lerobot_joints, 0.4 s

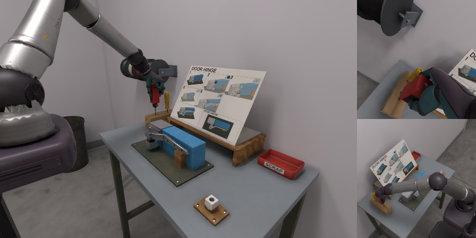R joints -48 43 -22 82 -9 25 45, 612 314 194, 0 5 -100, 100 -2 0, 36, tips 14 20 124, 24 71 126, 6 72 125, -10 43 56, -22 41 51. Torso joints 776. Base. Camera 116 -547 416, 57 74 -35, 79 -61 -1
{"j1.pos": -47.8, "j2.pos": 43.1, "j3.pos": -22.1, "j4.pos": 82.2, "j5.pos": -9.1, "j6.pos": 25.0, "j7.pos": 44.8, "grip.pos": 38, "thumb_x.pos": 14.4, "thumb_y.pos": 20.4, "thumb_z.pos": 124.2, "index_x.pos": 23.6, "index_y.pos": 71.4, "index_z.pos": 125.6, "middle_x.pos": 5.8, "middle_y.pos": 71.5, "middle_z.pos": 125.3, "ring_x.pos": -10.0, "ring_y.pos": 43.0, "ring_z.pos": 55.8, "little_x.pos": -21.8, "little_y.pos": 41.3, "little_z.pos": 50.8, "t1.pos": 775.7, "forward.pos": 0.0, "left.pos": 0.0, "turn_left.pos": 0.0}

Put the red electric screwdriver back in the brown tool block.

{"j1.pos": -48.1, "j2.pos": 45.3, "j3.pos": -22.5, "j4.pos": 83.1, "j5.pos": -9.0, "j6.pos": 22.0, "j7.pos": 45.9, "grip.pos": 22, "thumb_x.pos": 16.4, "thumb_y.pos": 50.3, "thumb_z.pos": 115.2, "index_x.pos": 22.2, "index_y.pos": 56.9, "index_z.pos": 122.2, "middle_x.pos": 6.0, "middle_y.pos": 56.4, "middle_z.pos": 119.8, "ring_x.pos": -10.1, "ring_y.pos": 43.2, "ring_z.pos": 55.6, "little_x.pos": -21.4, "little_y.pos": 41.3, "little_z.pos": 50.8, "t1.pos": 775.9, "forward.pos": -0.2, "left.pos": 0.2, "turn_left.pos": 0.0}
